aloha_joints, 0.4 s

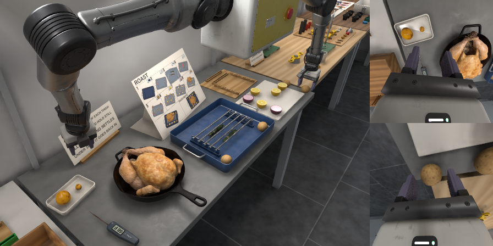R joints -25 70 -58 55 -18 18 5, -4 -703 39, 0 0 -100, 100 3 0, 66. L joints 19 95 -77 112 48 -19 34, 266 533 230, 30 -6 -95, -22 -98 -1, 50. Torso joints 583. Base. Camera -490 858 875, 54 -60 -60, -74 -67 0
[0.334, 1.662, -1.347, 1.959, 0.834, -0.334, 0.590, 0.53, -0.431, 1.216, -1.015, 0.955, -0.311, 0.311, 0.083, 0.70, 0.583, 0.000, 0.000, 0.000]

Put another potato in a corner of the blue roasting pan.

[0.334, 1.661, -1.347, 1.958, 0.834, -0.334, 0.590, 0.53, -0.366, 1.139, -1.043, 0.838, -0.349, 0.349, 0.087, 0.70, 0.583, 0.000, 0.000, 0.000]
